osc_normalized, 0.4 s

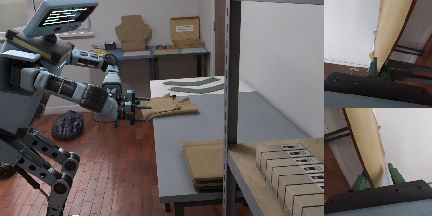R 596 -99 8, 99 3 -10, 10 0 100, 56. L 599 110 8, 100 -1 -8, -8 0 -100, 8. Base. Camera 585 -1603 570, 5 94 -34, 100 -7 -5

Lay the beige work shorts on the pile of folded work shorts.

[0.003, -0.007, 0.001, 0.000, 0.000, 0.000, 0.23, 0.000, 0.000, 0.000, 0.000, 0.000, 0.000, 1.00, 0.000, 0.000, 0.000]
